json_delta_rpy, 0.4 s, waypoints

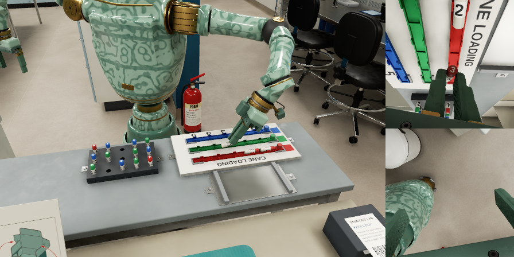R 319 -431 966, 0 0 -100, 0 -100 0, 110. L 381 524 924, 32 -43 -84, 89 44 11, 11. Base. Camera 1077 692 1457, -75 -32 -57, -39 92 0

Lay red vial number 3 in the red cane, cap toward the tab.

{"right": {"position": {"x": 0.4, "y": 0.0, "z": 0.1}}, "left": {"position": {"x": -8.3, "y": 24.0, "z": -19.7}, "rotation": {"roll": -10.4, "pitch": 1.9, "yaw": 7.7}, "grip": 0.00}, "base": {"forward": 0.0, "left": -0.1, "turn_left": 0.0}}
